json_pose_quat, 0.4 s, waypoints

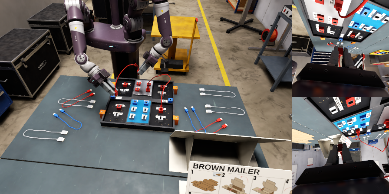R 502 257 201, 13 78 -61, -99 8 -12, 17. L 308 334 219, 34 -53 -78, 92 37 14, 17. Base. Camera 1110 658 837, -68 -25 -69, -34 94 0
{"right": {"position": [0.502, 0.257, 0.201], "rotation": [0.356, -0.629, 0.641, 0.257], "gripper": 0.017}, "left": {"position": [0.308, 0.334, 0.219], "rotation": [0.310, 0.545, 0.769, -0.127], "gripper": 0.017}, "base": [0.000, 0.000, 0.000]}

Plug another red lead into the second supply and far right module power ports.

{"right": {"position": [0.473, 0.242, 0.110], "rotation": [0.258, -0.718, 0.576, 0.294], "gripper": 0.000}, "left": {"position": [0.299, 0.322, 0.126], "rotation": [0.272, 0.574, 0.748, -0.192], "gripper": 0.000}, "base": [0.000, 0.000, 0.001]}
